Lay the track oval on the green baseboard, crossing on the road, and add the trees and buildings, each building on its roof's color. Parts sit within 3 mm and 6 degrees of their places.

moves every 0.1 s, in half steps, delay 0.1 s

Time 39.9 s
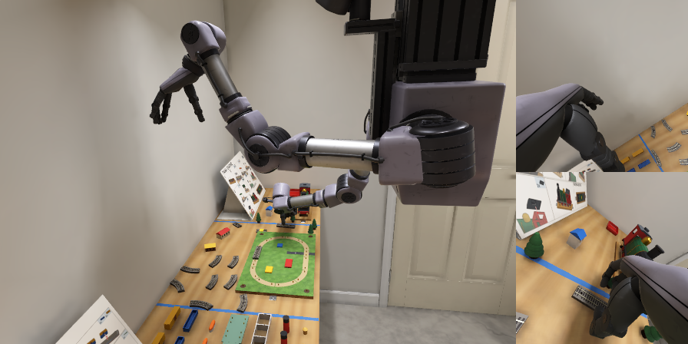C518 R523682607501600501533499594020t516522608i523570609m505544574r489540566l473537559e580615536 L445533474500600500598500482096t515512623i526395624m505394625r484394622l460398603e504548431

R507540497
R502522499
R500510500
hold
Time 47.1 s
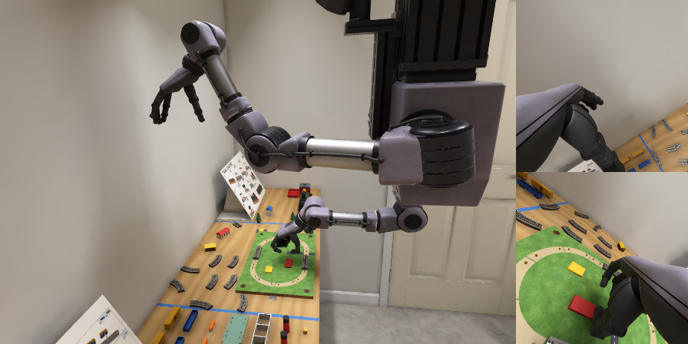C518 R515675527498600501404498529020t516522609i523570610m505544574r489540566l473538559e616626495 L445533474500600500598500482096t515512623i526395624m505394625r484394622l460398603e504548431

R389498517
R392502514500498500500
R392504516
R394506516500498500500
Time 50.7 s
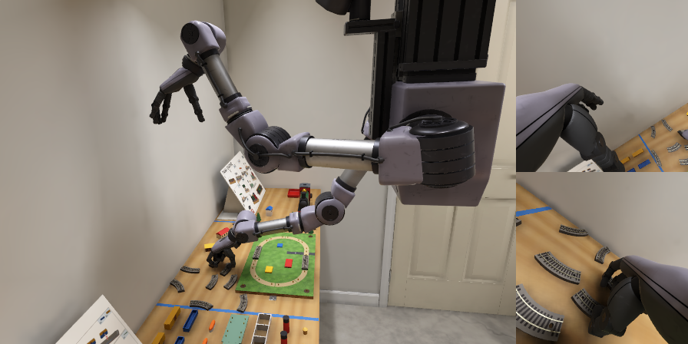C518 R456686524500600501403500526020t517522611i523570610m505544574r489540566l473538559e554616495 L445533474500600500598500482096t515512623i526395624m505394625r484394622l460398603e504548431

R523484497500506502500t498501498
R517490498500504502500
hold
hold
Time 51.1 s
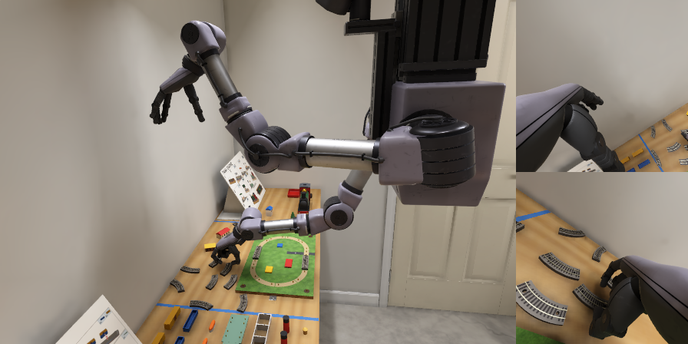C518 R460682523499600500405499530021t515522609i523570610m505544574r489540566l473538559e560620493 L445533474500600500598500482096t515512623i526395624m505394625r484394622l460398603e504548431

R500500500
hold
R500504500
R498522500502504500500
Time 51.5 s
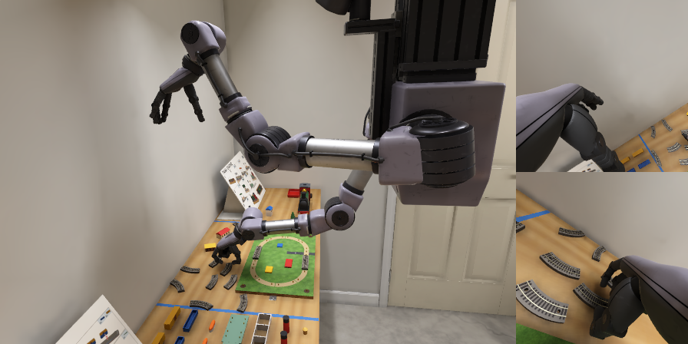C518 R461682523499600500405499530020t515522609i523570610m505544574r489540566l473538559e561620493 L445533474500600500598500482096t515512623i526395624m505394625r484394622l460398603e504548431

R496540499502506500500
R497536497
R498522500
hold
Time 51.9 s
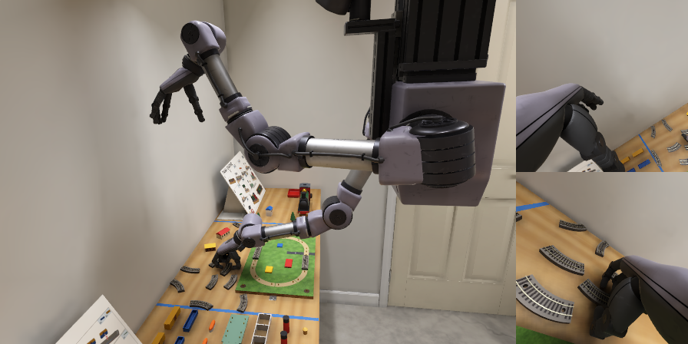C518 R460689523499600501406499533020t515522609i523570610m505544574r489540566l473538559e558619493 L445533474500600500598500482096t515512623i526395624m505394625r484394622l460398603e504548431

hold
hold
R502504500t500503500i499497500
Rt500507500i499493500
Rt500510500i499490500
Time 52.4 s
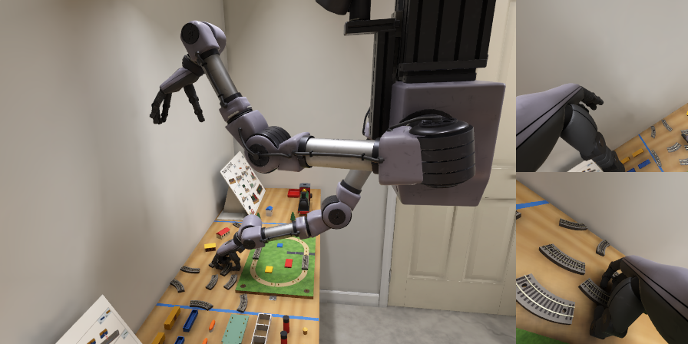C518 R460689523498600501406498533018t515523608i523568609m505544574r489540566l473538559e558619493 L445533474500600500598500482096t515512623i526395624m505394625r484394622l460398603e504548431

R502504500t500509500i499495500
Rt500501501i500501500
Rt501497500i500498499m500500499r500500499
Rt501498499i500496498m500500497r500500497l500500497
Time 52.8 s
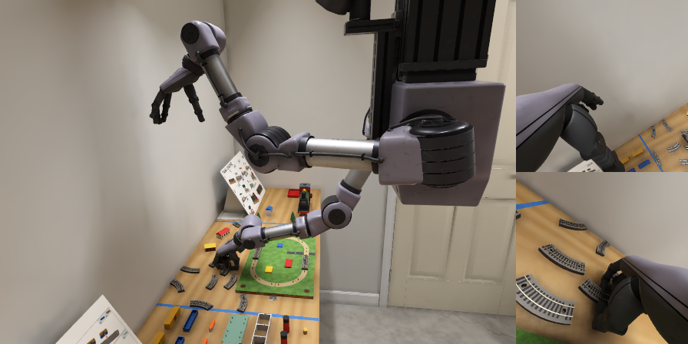C518 R460689523498600501406498533010t515529608i522564610m505544574r489540566l473538559e558619493 L445533474500600500598500482096t515512623i526395624m505394625r484394622l460398603e504548431

hold
Rt501502500i500495499m500500497r500500497
Rm500500497r500500497l500500498
Rt500503500m500500497l500500498
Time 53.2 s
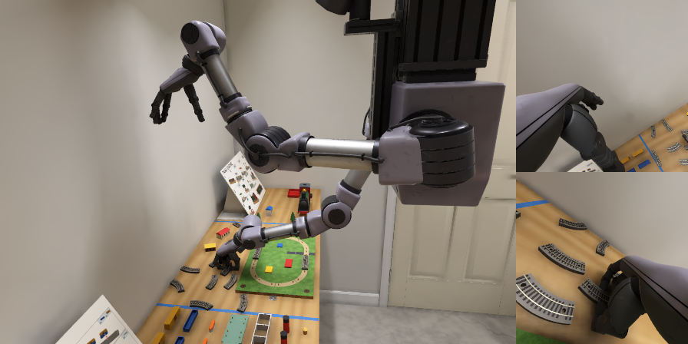C518 R460689523498600501406498533011t516527607i522562609m505544570r489540562l473538556e558619493 L445533474500600500598500482096t515512623i526395624m505394625r484394622l460398603e504548431

Ri500496499m500500497r500500497l500500498
hold
Rm500500497r500501498l500501498
hold
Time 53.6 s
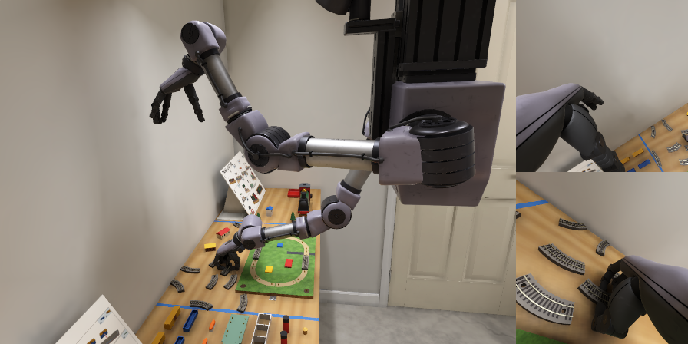C518 R460689523498600501406498533011t515527608i522562609m505544567r489540559l473538554e558619493 L445533474500600500598500482096t515512623i526395624m505394625r484394622l460398603e504548431

R502500499
R502494499m500501499r500501499l500501499
R502484500
R512472511500494500500
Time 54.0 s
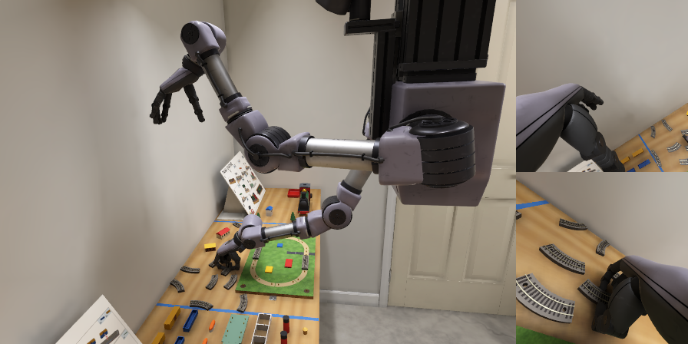C518 R460689523499600501406498533011t515527608i522562610m505545565r488542557l472539552e558619493 L445533474500600500598500482096t515512623i526395624m505394625r484394622l460398603e504548431

R535468527500482500500
R563472547500470500500
R584476563498460500500
R593482567498454500500
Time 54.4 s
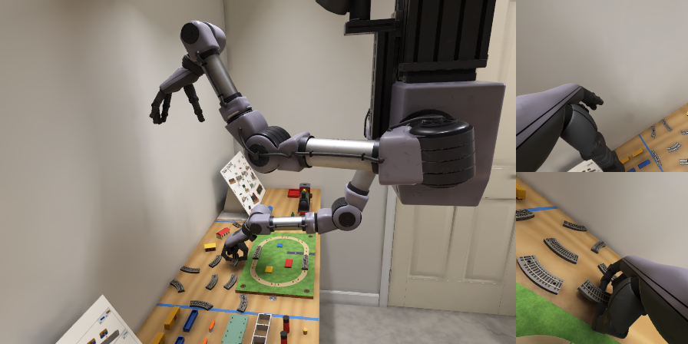C518 R470682530498600501402498517011t515527608i522562610m505545564r488542557l472539552e568623498 L445533474500600500598500482096t515512623i526395624m505394625r484394622l460398603e504548431

R597486570500452500500
R599490570499450498500
R598492572499450498500
R598492574498450500500
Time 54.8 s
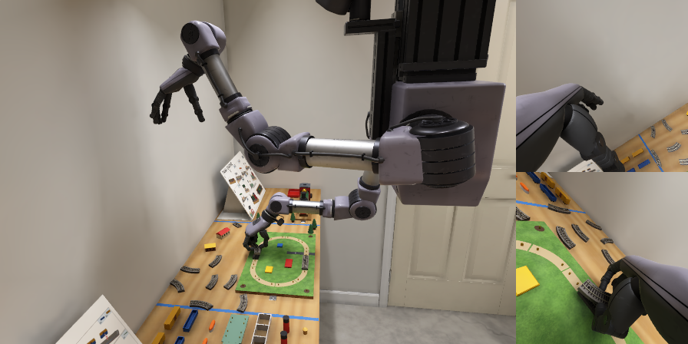C518 R491680545499600501402499481011t515527608i522562610m505545564r488542557l472539552e587624518 L445533474500600500598500482096t515512623i526395624m505394625r484394622l460398603e504548431

R598496572498452500500
R596500572498454500500
R596504572498454500500
R593506569498456500500
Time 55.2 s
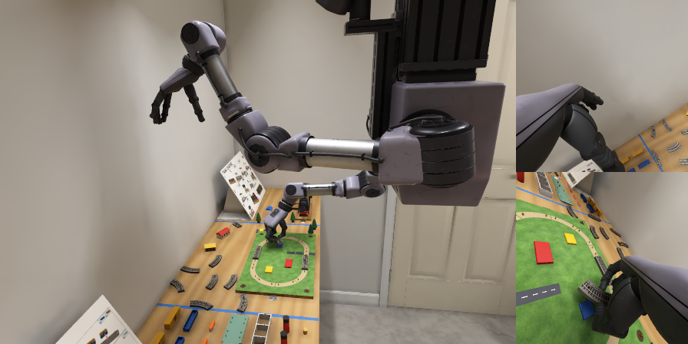C518 R512679559499600500415499448011t515527608i522562610m505545564r488542557l472539552e603613542 L445533474500600500598500482096t515512623i526395624m505394625r484394622l460398603e504548431

R582508562499460498500
R561512547499470498500
R540516532498482500500
R519514515500490500500
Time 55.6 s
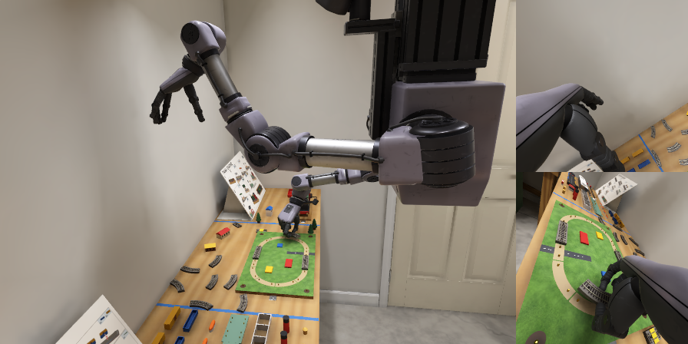C518 R527681571499600499431499427011t515527608i522562610m505545564r488542557l472539552e607602554 L445533474500600500598500482096t515512623i526395624m505394625r484394622l460398603e504548431

R509506506
hold
hold
hold
R496510501500498500500
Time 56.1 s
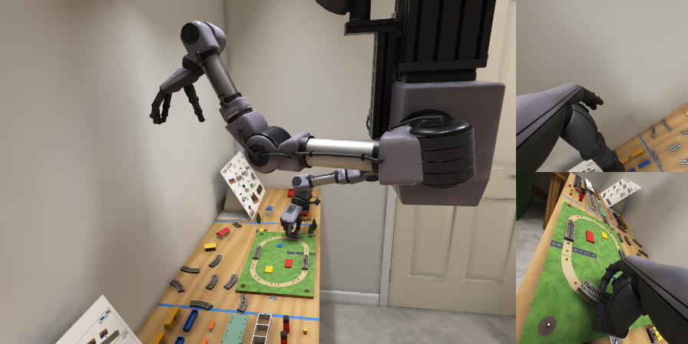C518 R529683572499600500434499425011t515527608i522562610m505545564r488542557l472539552e607602555 L445533474500600500598500482096t515512623i526395624m505394625r484394622l460398603e504548431

R496518501500496500500
R496516499
R500510500
R500510500
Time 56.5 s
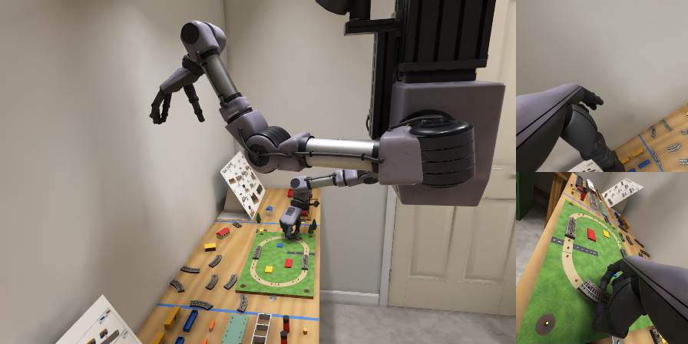C518 R528685572499600499435499424011t515527608i522562610m505545564r488542557l472539552e604604553 L445533474500600500598500482096t515512623i526395624m505394625r484394622l460398603e504548431

R500510500
R500506500
hold
hold
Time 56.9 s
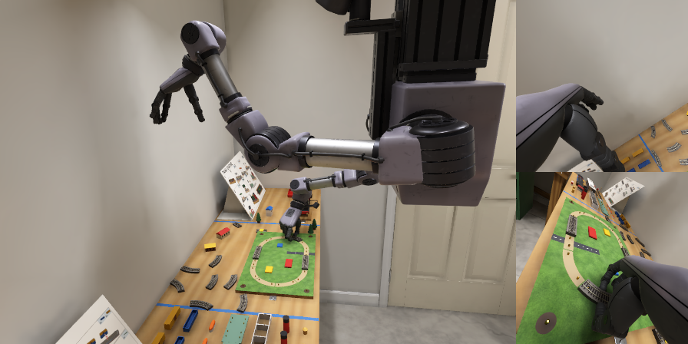C518 R528687572499600500435499424011t515527608i522562610m505545564r488542557l472539552e603605552 L445533474500600500598500482096t515512623i526395624m505394625r484394622l460398603e504548431

R500500500t500501500i500498499
Rt500500501i500499500
Rt500499500i500501500
hold
Rt500498500i500501500
Rt500498500i500501500
Rt500494500i500506500
R500498500t501494500i501510500m500499505r500499504l500499504
R500488500t501497500i501509500m500499507r500499505l500498505
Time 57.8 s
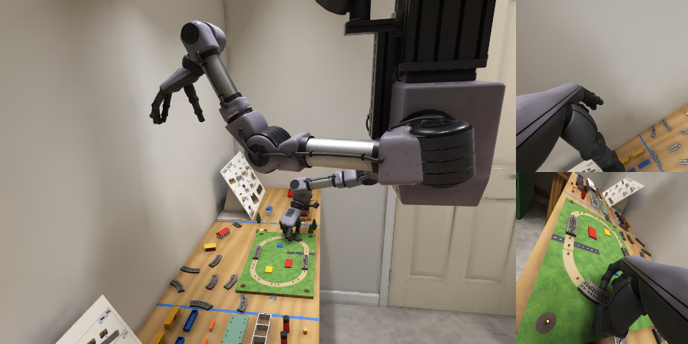C518 R528687572499600500435499424016t515523608i522565609m505545564r488542557l472539552e603605552 L445533474500600500598500482096t515512623i526395624m505394625r484394622l460398603e504548431

R499476504500502500500i500504500m500499507r500499506l500499505
R497460520500514500500t500502500i500499500m500500505r500499505l500499504
R495448538500528500500
R492452560500544500500r500500502
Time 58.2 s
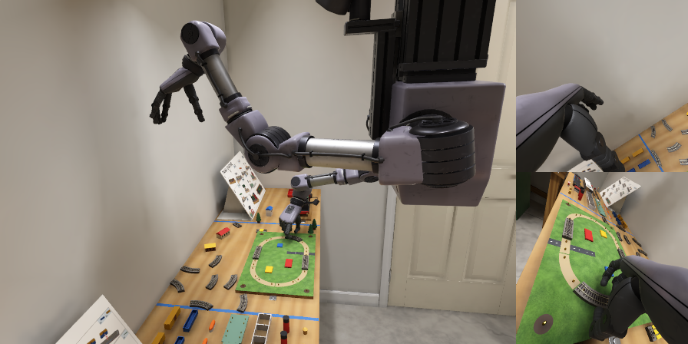C518 R528681574499600500432499427022t516521608i523572610m505543573r489540564l473538558e606601556 L445533474500600500598500482096t515512623i526395624m505394625r484394622l460398603e504548431

R488460577500558500500i500499500
R488468586500564500500
R488476586500564500500
R488480586500566500500
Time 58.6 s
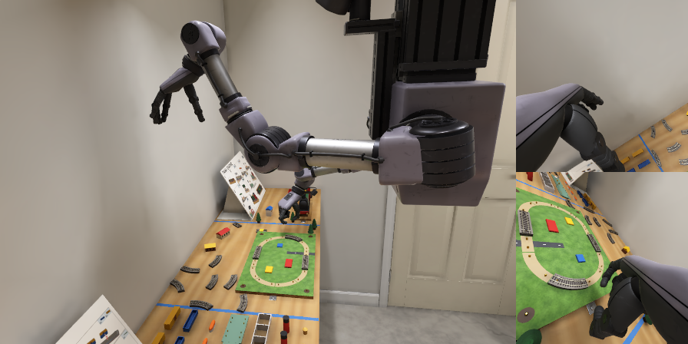C518 R526672589500600500409500459020t515522608i523571610m505544574r489540566l473537559e610592563 L445533474500600500598500482096t515512623i526395624m505394625r484394622l460398603e504548431

R489484584502564500500
R488492577502556500500
R491498566502548500500
R493504546502536499500
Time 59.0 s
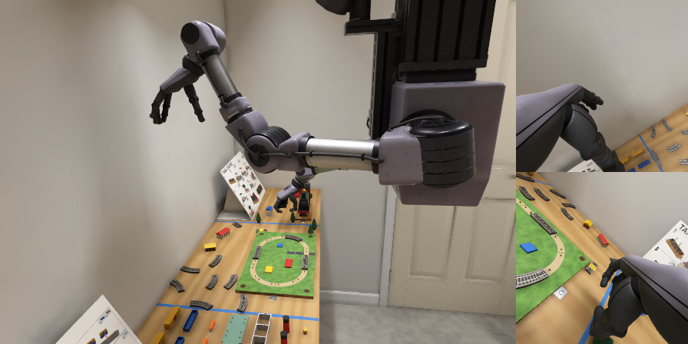C518 R524669607500600499400500504020t515522608i523570610m505544574r489540566l473537559e609591564 L445533474500600500598500482096t515512623i526395624m505394625r484394622l460398603e504548431

R498508528502522499500
R497506512500510500500
hold
hold
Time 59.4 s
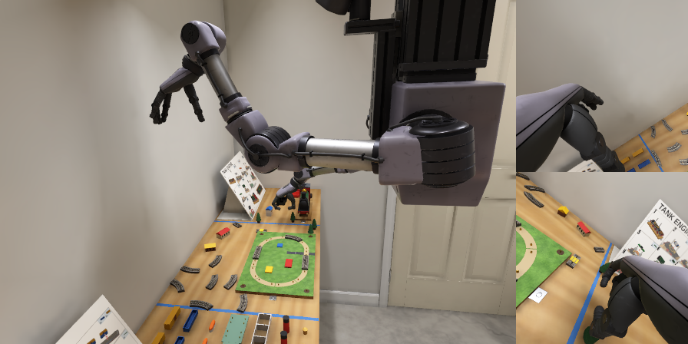C518 R523670614500600499403500522020t515522608i523570610m505544574r489540566l473537559e606594562 L445533474500600500598500482096t515512623i526395624m505394625r484394622l460398603e504548431

R500502500
hold
hold
B497495507
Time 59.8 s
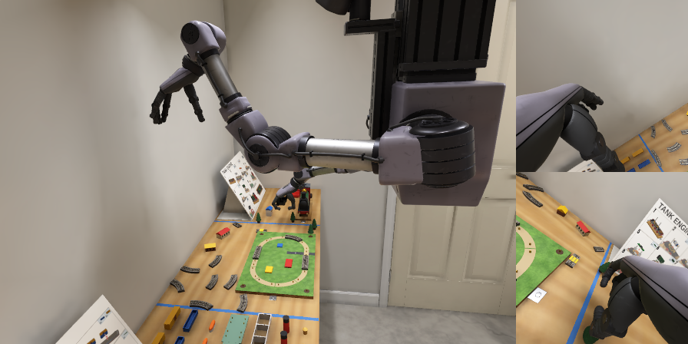C518 R523670614500600500403500522020t515522608i523570610m505544574r489540566l473537559e606594562 L445533474500600500598500482096t515512623i526395624m505394625r484394622l460398603e504548431

B492486518
B486476531
B480467542
B476458553
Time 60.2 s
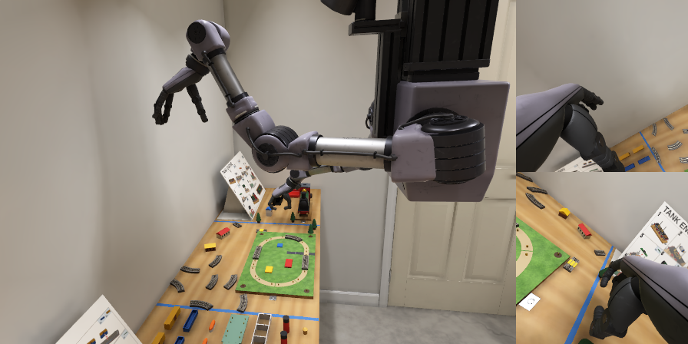C518 R516670615500600500401500516020t515522608i523570610m505544574r489540566l473537559e604594567 L448533470500600500599500488096t515512623i526395624m505394625r484394622l460398603e509548431

B473450563
B471446567
B470443571
B469443572
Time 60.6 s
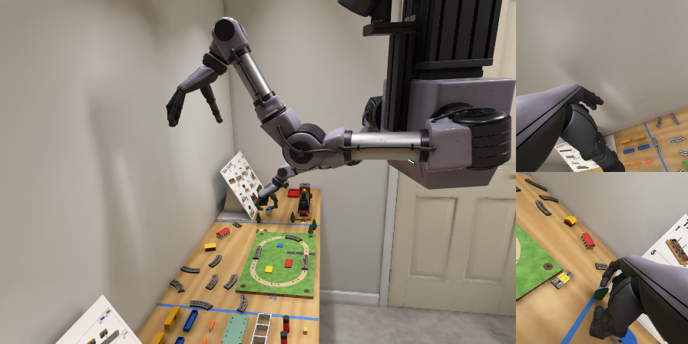C518 R499670617500600500400500497020t515522608i523570610m505544574r489540566l473537559e594594585 L460533461500600500600500507096t515512623i526395624m505394625r484394622l460398603e525548434

B470443572
B471445570
B474451562
B476457555
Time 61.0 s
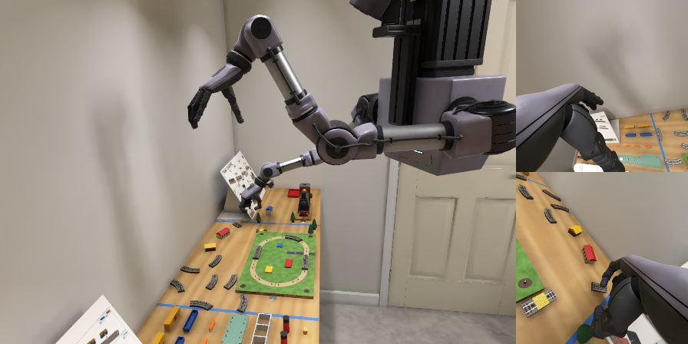C518 R479670614500600500403500475020t515522608i523570610m505544574r489540566l473537559e579594604 L474533454500600500596500529096t515512623i526395624m505394625r484394622l460398603e544548441

B480464546
B484473535
B490484521
B496493510
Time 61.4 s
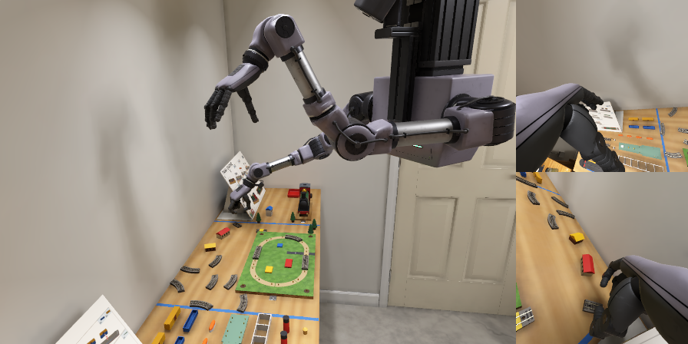C518 R468670611500600500407500463020t515522608i523570610m505544574r489540566l473537559e567594614 L483533451500600500591500540096t515512623i526395624m505394625r484394622l460398603e556548448

hold
hold
hold
hold
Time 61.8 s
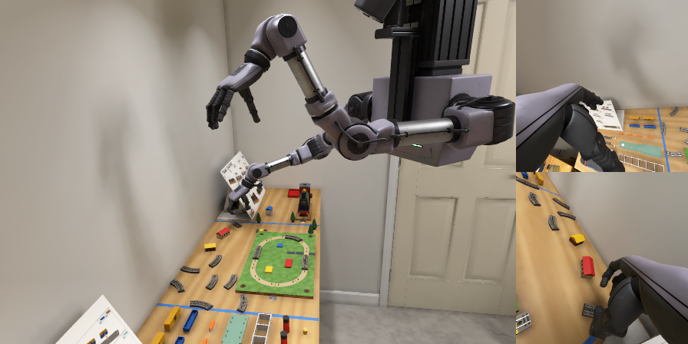C518 R467670610500600500407500462020t515522608i523570610m505544574r489540566l473537559e565594615 L484533450500600500591500541096t515512623i526395624m505394625r484394622l460398603e557548449

hold
R491504504500506500500
R480510508500514500500
R471520510500522500500
R467532511502526500500
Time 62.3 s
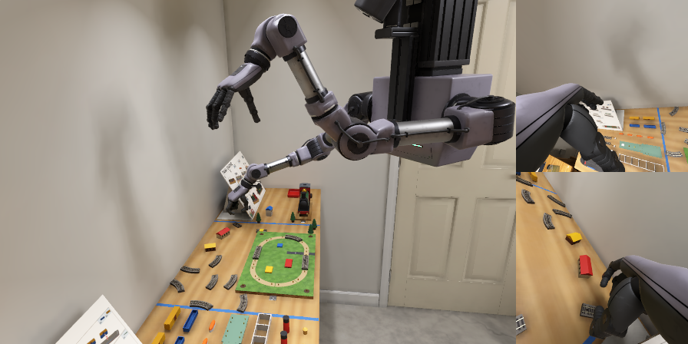C518 R465671611500600499406500467020t515522608i523570610m505544574r489540566l473537559e564596613 L484533450500600500591500541096t515512623i526395624m505394625r484394622l460398603e557548449

R469546511502524500500
R471556510502522500500
R480554506502514500500
R489548502502508500500
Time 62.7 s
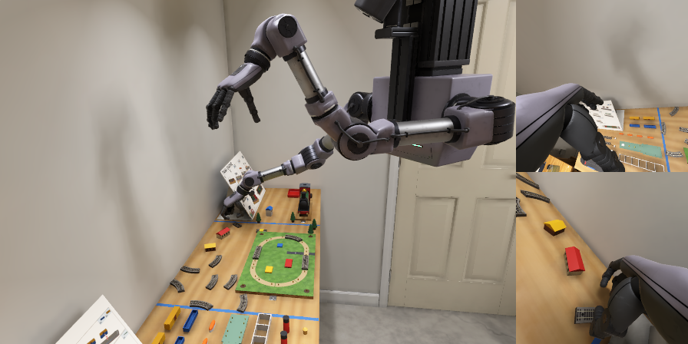C518 R458680614500600499401500484020t515522608i523570610m505544574r489540566l473537559e555602600 L484533450500600500591500541096t515512623i526395624m505394625r484394622l460398603e557548449

R498534501
R500520500
hold
hold
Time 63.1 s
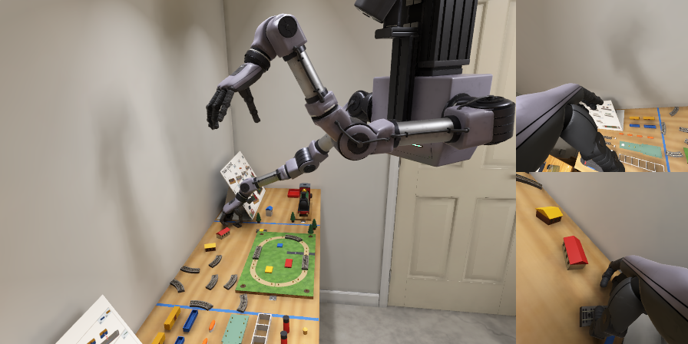C518 R457687614500600500401500488020t516522608i523570610m505544574r489540566l473537559e548602592 L484533450500600500591500541096t515512623i526395624m505394625r484394622l460398603e557548449

R507502496t500500501
R512502491
R520504486
R525504479
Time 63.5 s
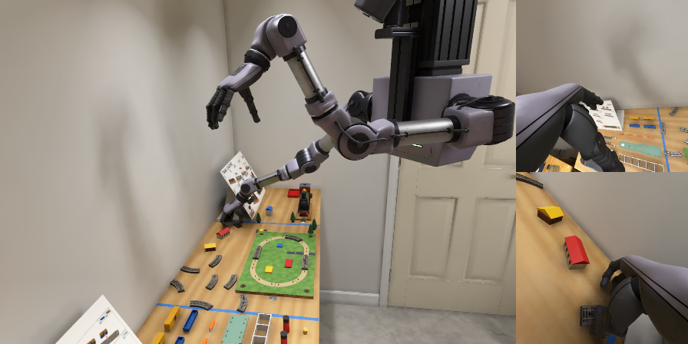C518 R458687613500600500401500488019t515523608i523570610m505544574r489540566l473537559e550603593 L484533450500600500591500541096t515512623i526395624m505394625r484394622l460398603e557548449

R528504478t500499501
R525504479
R518502484
R515504487
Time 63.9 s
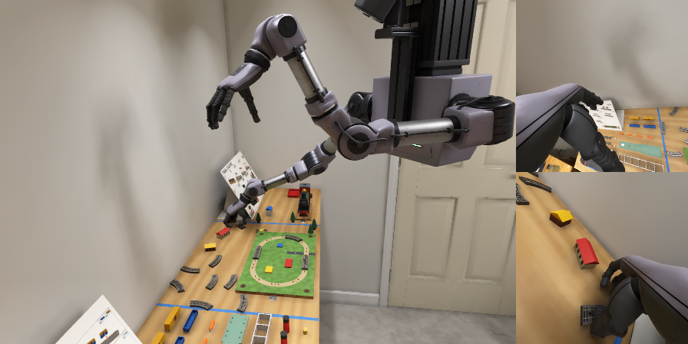C518 R463687609500600501401500488019t515523608i523570610m505544574r489540566l473537559e559606597 L484533450500600500591500541096t515512623i526395624m505394625r484394622l460398603e557548449

Rt500498501
R505502497
R502492499t500498502
R502478500
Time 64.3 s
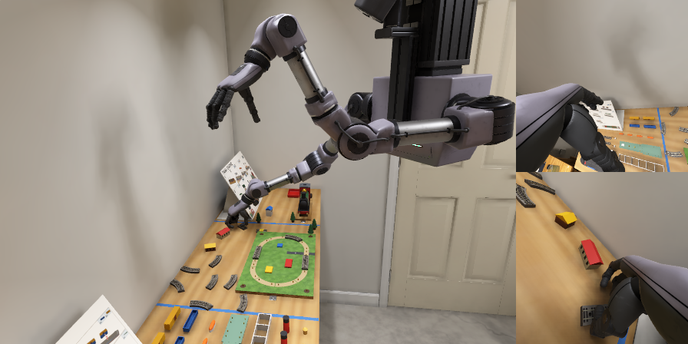C518 R464687607500600500401500488019t515523608i523570610m505544574r489540566l473537559e562607598 L484533450500600500591500541096t515512623i526395624m505394625r484394622l460398603e557548449

R500452502500496502500t500499500
R503434503500490502500t500501499
R513446505500470500500
R523474505498452500500
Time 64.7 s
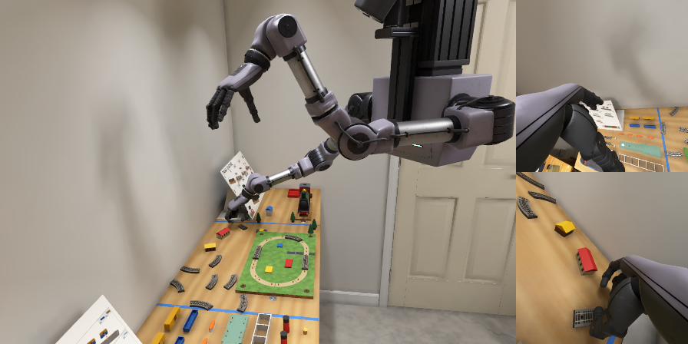C518 R465678608499600500401499485021t515521609i523570610m505544574r489540566l473537559e566603606 L484533450500600500591500541096t515512623i526395624m505394625r484394622l460398603e557548449

R523508507498450500500
R521530507498454500500
R514532503498468500500
R510524502498480501500
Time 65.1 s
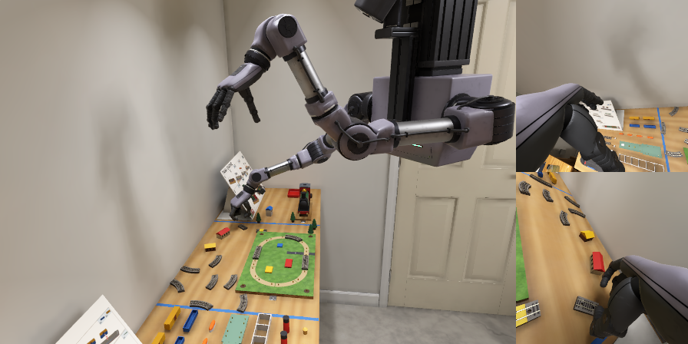C518 R470678609499600500412500452020t515522609i523570610m505544574r489540566l473537559e564598611 L484533450500600500591500541096t515512623i526395624m505394625r484394622l460398603e557548449

R506514501500490500500
R502506500500496500500
hold
hold
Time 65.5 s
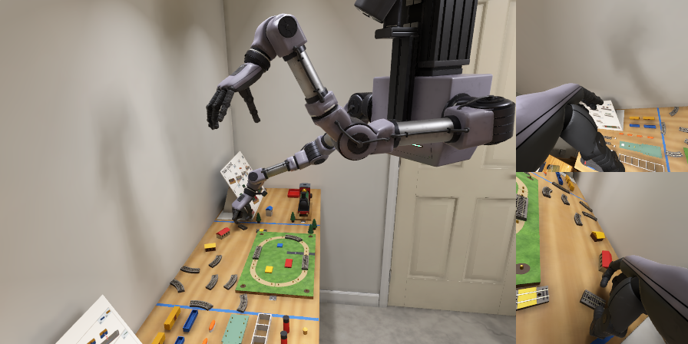C518 R471682609499600499417499444020t515522609i523570610m505544574r489540566l473537559e561598609 L484533450500600500591500541096t515512623i526395624m505394625r484394622l460398603e557548449

R498524501500498500500
R496544501500494500500
R497540497
R498522500
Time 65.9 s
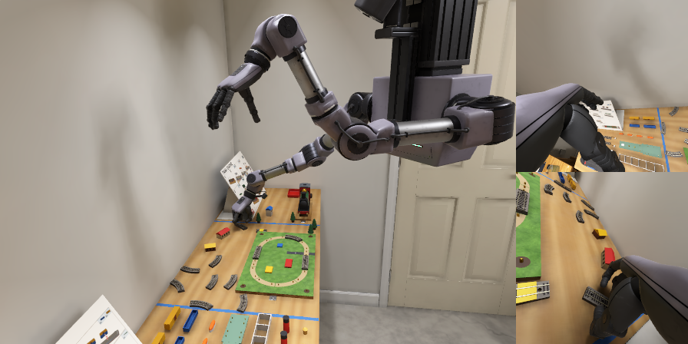C518 R470687609499600499419498442020t515522609i523570610m505544574r489540566l473537559e557600604 L484533450500600500591500541096t515512623i526395624m505394625r484394622l460398603e557548449

R501510502
hold
R500500500
hold
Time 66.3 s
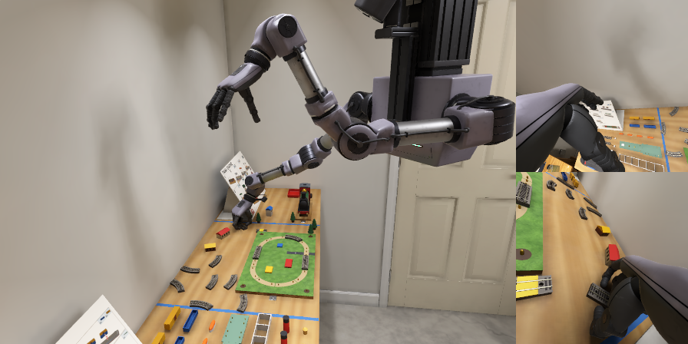C518 R470689609499600499419498442020t515522609i523570610m505544574r489540566l473537559e554600601 L484533450500600500591500541096t515512623i526395624m505394625r484394622l460398603e557548449

hold
R500502500
hold
R500502500
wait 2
Rt500503500i500497500
R500504500t500506500i499493500
Rt500509500i499490500
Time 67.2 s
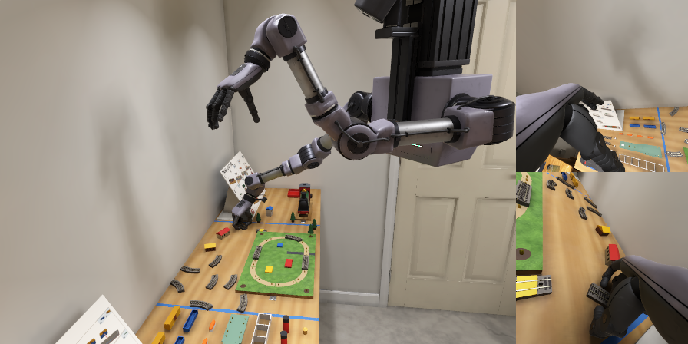C518 R470690609499600499419499442019t516523608i523570609m505544574r489540566l473537559e553600600 L484533450500600500591500541096t515512623i526395624m505394625r484394622l460398603e557548449

Rt500509500i500495500
Rt500501500i500501500
Rt501497499i500498498m500500499r500500499
Rt501498499i500496498m500500497r500500497l500500498
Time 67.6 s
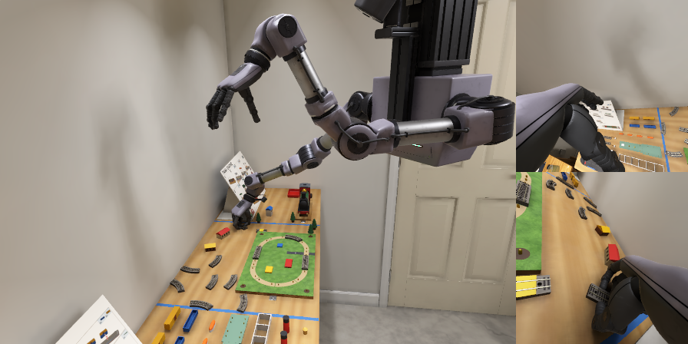C518 R470690609499600499419498442010t515529608i522564610m505544574r489540566l473537559e553600600 L484533450500600500591500541096t515512623i526395624m505394625r484394622l460398603e557548449

hold
Rt500502500i500496500m500500497r500500497l500500497
Rt500503500m500500497r500500497
Ri500496499m500500497l500500498
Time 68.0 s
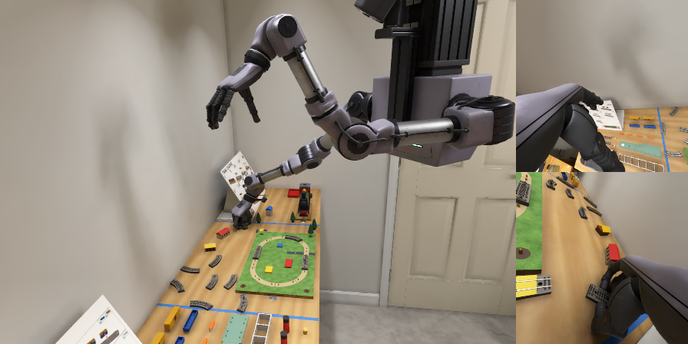C518 R470690609499600499419499442011t516527607i522562609m505544571r489540563l473537557e553600600 L484533450500600500591500541096t515512623i526395624m505394625r484394622l460398603e557548449

Rt500504500i500495499m500500497r500500497l500500498
Rm500500497l500501498
hold
R502502500m500501498r500501499l500501499
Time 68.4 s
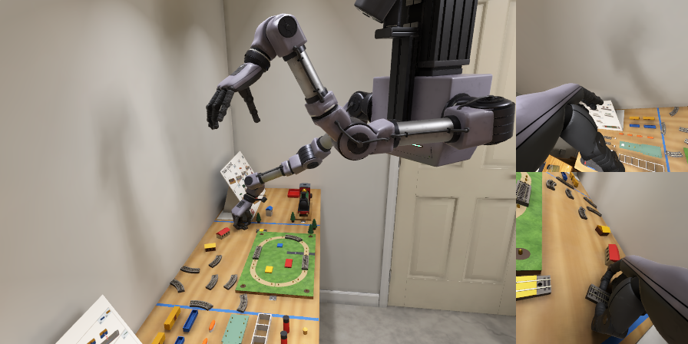C518 R470690609499600499419498442011t515527608i522561609m505544567r489540559l473538554e553600600 L484533450500600500591500541096t515512623i526395624m505394625r484394622l460398603e557548449

R502500500
R502492500
R502482500r500501499l500501499
R501474486500504500500
